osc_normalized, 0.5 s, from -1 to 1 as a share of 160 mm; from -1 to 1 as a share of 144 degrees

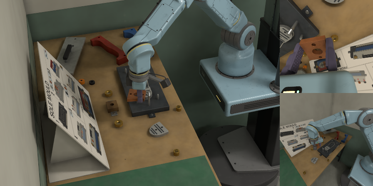R 551 312 119, 1 1 -100, 38 92 1, 48. Base. Camera 808 1521 1106, -16 -77 -62, -97 24 -4

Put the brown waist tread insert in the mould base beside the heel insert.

[-0.114, -0.776, -0.055, 0.005, 0.000, -0.332, -0.05, 0.000, 0.000, 0.000]
